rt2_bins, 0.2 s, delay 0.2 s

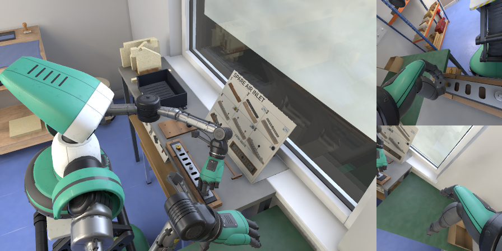R 329 -498 333, 0 0 -100, 100 0 0, 96, tips 15 -12 123, 21 106 124, 4 106 125, -13 107 122, -28 104 102. L 452 -163 55, 1 0 -100, 75 66 1, 19, tips 15 -29 124, 24 -62 125, 6 -64 125, -10 -42 56, -22 -42 51. Base. Camera 122 -771 981, 29 69 -67, 92 -39 0

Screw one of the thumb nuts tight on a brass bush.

0 128 128 128 128 128 128 0 128 128 128 128 128 128 128 128 128 128 128 128 128 128 128 128 128 128 128 128 130 202 128 135 130 129 124 129 128 123 129 128 129 128 128 128 128 128 128 128
